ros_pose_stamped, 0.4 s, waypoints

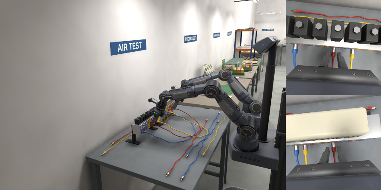R 656 -52 120, 40 0 -92, 0 -100 0, 24. L 656 331 122, 40 0 -92, 0 -100 0, 24. Base. Camera -42 1629 746, 50 -82 -27, -86 -51 -4
right_pose: {position: {x: 0.6562, y: -0.0520, z: 0.1196}, orientation: {x: 0.979, y: 0.000, z: 0.206, w: 0.000}}
right_gripper: {position: 0.0244}
left_pose: {position: {x: 0.6562, y: 0.3311, z: 0.1216}, orientation: {x: -0.979, y: -0.001, z: -0.203, w: 0.000}}
left_gripper: {position: 0.0244}
base: {forward: 0.0000, left: 0.0000, turn_left: 0.000}

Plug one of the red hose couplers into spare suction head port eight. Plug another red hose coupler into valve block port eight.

right_pose: {position: {x: 0.6151, y: -0.0620, z: 0.1486}, orientation: {x: 0.975, y: -0.087, z: 0.205, w: 0.018}}
left_pose: {position: {x: 0.6146, y: 0.3781, z: 0.1500}, orientation: {x: -0.974, y: -0.097, z: -0.204, w: 0.021}}
base: {forward: 0.0002, left: -0.0004, turn_left: 0.000}
